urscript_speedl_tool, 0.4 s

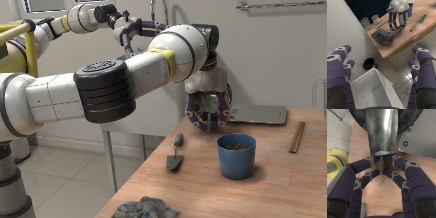R 117 541 1237, 4 97 25, 99 0 -15, 10, tips 30 -17 234, 29 18 234, -29 20 234, -29 -19 234. L -70 336 1612, 68 49 -54, -73 37 -58, 202, tips 29 117 235, 29 -117 235, -29 -117 235, -29 117 234. Camera 583, -4 36 93, 100 10 0

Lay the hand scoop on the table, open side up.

speedl(in_tool([-0.089, -0.016, -0.055, -0.05, -0.04, -0.19]), a=5) # right
rq_move(255) # right
set_thumb([0.000, 0.000, 0.000]) # right
set_index([0.000, 0.000, 0.000]) # right
set_middle([0.000, 0.000, 0.000]) # right
set_ring([0.000, 0.000, 0.000]) # right
speedl(in_tool([0.000, 0.000, 0.000, 0.00, 0.00, 0.00]), a=5) # left
rq_move(0) # left
set_thumb([0.000, 0.000, 0.000]) # left
set_index([0.000, 0.000, 0.000]) # left
set_middle([0.000, 0.000, 0.000]) # left
set_ring([0.000, 0.000, 0.000]) # left
